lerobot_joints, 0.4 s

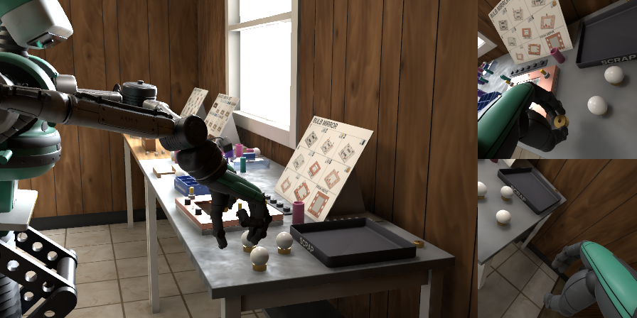R joints 44 104 -48 125 79 -40 24, 439 -368 912, 0 0 -100, 99 17 0, 43, tips 15 18 124, 24 76 126, 6 76 125, -10 40 66, -21 39 60. L joints 93 14 -97 96 51 -99 117, 508 -10 870, 1 -1 -100, -82 -57 0, 16, tips 15 -31 124, 23 -62 126, 6 -61 125, -10 -43 56, -22 -42 51. Torso joints 225. Base. Camera 189 -1207 1222, 28 94 -19, 96 -29 -1
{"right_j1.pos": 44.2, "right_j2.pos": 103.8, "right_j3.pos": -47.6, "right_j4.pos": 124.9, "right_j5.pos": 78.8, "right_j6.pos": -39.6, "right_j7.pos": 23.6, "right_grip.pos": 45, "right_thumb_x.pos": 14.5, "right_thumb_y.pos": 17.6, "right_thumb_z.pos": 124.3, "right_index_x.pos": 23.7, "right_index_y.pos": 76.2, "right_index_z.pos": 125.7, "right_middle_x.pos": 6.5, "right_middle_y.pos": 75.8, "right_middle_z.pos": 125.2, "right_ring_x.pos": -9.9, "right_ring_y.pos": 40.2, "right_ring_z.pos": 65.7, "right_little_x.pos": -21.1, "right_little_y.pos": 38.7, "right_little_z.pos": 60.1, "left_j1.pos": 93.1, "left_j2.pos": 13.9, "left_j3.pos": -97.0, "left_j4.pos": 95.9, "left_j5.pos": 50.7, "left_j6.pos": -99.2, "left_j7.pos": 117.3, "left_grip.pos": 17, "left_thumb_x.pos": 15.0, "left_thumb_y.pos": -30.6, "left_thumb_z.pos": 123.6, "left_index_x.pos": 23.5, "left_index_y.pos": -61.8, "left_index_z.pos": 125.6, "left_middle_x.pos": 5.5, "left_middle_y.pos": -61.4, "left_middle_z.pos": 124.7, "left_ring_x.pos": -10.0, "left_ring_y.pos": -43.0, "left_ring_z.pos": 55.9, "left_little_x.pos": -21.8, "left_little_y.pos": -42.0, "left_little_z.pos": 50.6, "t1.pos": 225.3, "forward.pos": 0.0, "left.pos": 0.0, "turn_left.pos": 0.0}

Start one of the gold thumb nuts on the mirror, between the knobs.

{"right_j1.pos": 44.2, "right_j2.pos": 103.6, "right_j3.pos": -47.6, "right_j4.pos": 124.8, "right_j5.pos": 78.7, "right_j6.pos": -39.6, "right_j7.pos": 23.7, "right_grip.pos": 45, "right_thumb_x.pos": 14.6, "right_thumb_y.pos": 17.4, "right_thumb_z.pos": 124.6, "right_index_x.pos": 23.6, "right_index_y.pos": 76.2, "right_index_z.pos": 125.7, "right_middle_x.pos": 6.5, "right_middle_y.pos": 76.2, "right_middle_z.pos": 125.6, "right_ring_x.pos": -9.9, "right_ring_y.pos": 40.1, "right_ring_z.pos": 65.1, "right_little_x.pos": -20.8, "right_little_y.pos": 38.6, "right_little_z.pos": 60.0, "left_j1.pos": 92.4, "left_j2.pos": 28.0, "left_j3.pos": -96.2, "left_j4.pos": 105.3, "left_j5.pos": 53.1, "left_j6.pos": -105.4, "left_j7.pos": 126.3, "left_grip.pos": 1, "left_thumb_x.pos": 16.8, "left_thumb_y.pos": -48.1, "left_thumb_z.pos": 117.8, "left_index_x.pos": 21.7, "left_index_y.pos": -51.4, "left_index_z.pos": 122.4, "left_middle_x.pos": 5.5, "left_middle_y.pos": -53.2, "left_middle_z.pos": 121.4, "left_ring_x.pos": -10.1, "left_ring_y.pos": -43.3, "left_ring_z.pos": 55.8, "left_little_x.pos": -21.4, "left_little_y.pos": -42.0, "left_little_z.pos": 50.6, "t1.pos": 225.9, "forward.pos": 0.0, "left.pos": 0.0, "turn_left.pos": 0.0}
